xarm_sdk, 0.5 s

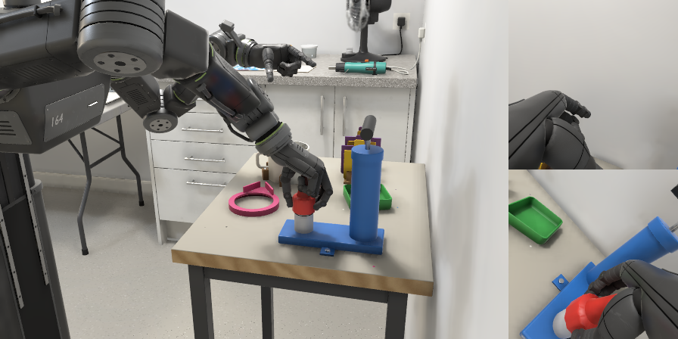R 547 5 921, 0 -1 -100, 100 9 0, 33, tips 13 14 104, 21 59 105, 6 59 105, -8 34 50, -17 34 45. L 481 262 1105, 55 -71 -43, -83 -51 -22, 61, tips 13 11 103, 13 -89 104, 5 -36 63, -8 -34 56, -18 -33 51. Base. Camera 656 -796 1292, -23 91 -36, 97 23 -3
right.set_servo_cartesian([546.6, 4.9, 920.9, -179.7, 0.4, 95.0])
right.set_gripper_position(344)
right.move_thumb(12.8, 13.5, 104.4)
right.move_index(20.8, 58.7, 105.2)
right.move_middle(5.8, 58.7, 105.3)
right.move_ring(-8.0, 34.0, 50.0)
right.move_little(-17.4, 34.0, 45.0)
left.set_servo_cartesian([480.8, 261.6, 1105.0, -152.6, -61.0, -82.7])
left.set_gripper_position(639)
left.move_thumb(12.7, 10.6, 103.2)
left.move_index(13.0, -88.8, 103.9)
left.move_middle(5.4, -36.4, 62.9)
left.move_ring(-8.3, -33.6, 55.8)
left.move_little(-18.4, -33.2, 50.6)
base.move(0.0, 0.0, 0.0)

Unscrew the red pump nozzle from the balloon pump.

right.set_servo_cartesian([545.4, 7.0, 921.1, -179.9, 0.2, 147.0])
right.set_gripper_position(188)
right.move_thumb(13.4, 30.2, 101.3)
right.move_index(18.8, 50.1, 103.2)
right.move_middle(4.8, 49.4, 102.3)
right.move_ring(-7.9, 34.9, 47.3)
right.move_little(-17.3, 34.0, 43.0)
left.set_servo_cartesian([480.4, 262.6, 1104.8, -152.5, -61.0, -82.8])
left.set_gripper_position(640)
left.move_thumb(12.6, 10.3, 103.3)
left.move_index(13.5, -89.0, 104.3)
left.move_middle(5.3, -36.0, 63.2)
left.move_ring(-8.7, -33.3, 56.3)
left.move_little(-18.2, -33.3, 50.6)
base.move(-0.2, 0.1, 0.0)
